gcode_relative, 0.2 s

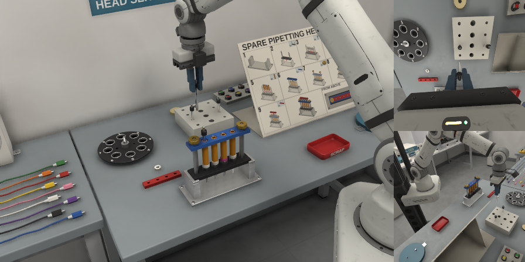R 581 -345 185, 0 0 -100, -68 -74 0, 13. Base. Camera 234 622 665, 29 -80 -52, -95 -31 -6

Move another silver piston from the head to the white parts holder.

G91 G1 X5.1 Y-5.8 Z-22.0 A-0.3 B0.2 C-1.9 S8.6
